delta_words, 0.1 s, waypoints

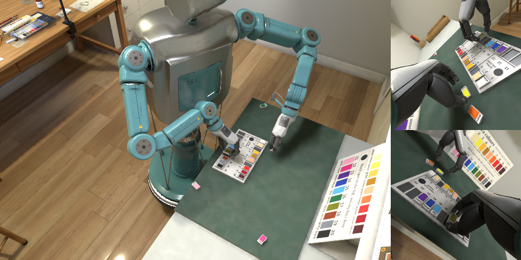R 144 1054 812, 0 100 0, 86 0 -52, 28, tips 15 26 124, 21 68 125, 4 69 125. L 345 1044 846, 0 100 0, 44 0 90, 43, tips 15 -17 125, 21 -76 125, 4 -76 126. Base. Camera 1102, 1 75 66, 100 -1 0

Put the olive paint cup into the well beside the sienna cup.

R down 1 near 1 tipaway 0 close 15t500509498i499495499m501498500 L right 0 tipaway 0 close 2t500498500i500502500m500502500 B500500500
